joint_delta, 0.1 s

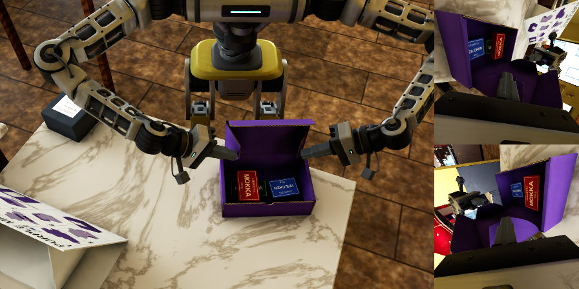R joints 77 52 -96 108 -42 39 14, 385 -35 157, -11 87 -47, 5 -47 -88, 0. L joints 77 69 -97 107 -34 52 1, 382 151 158, -7 -88 -48, -4 -48 88, 0. Torso joints 423. Base. Camera 984 -91 987, -61 2 -80, 1 100 2

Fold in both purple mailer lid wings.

R473491508524505461489500 L472498507530523464477500 B500500500
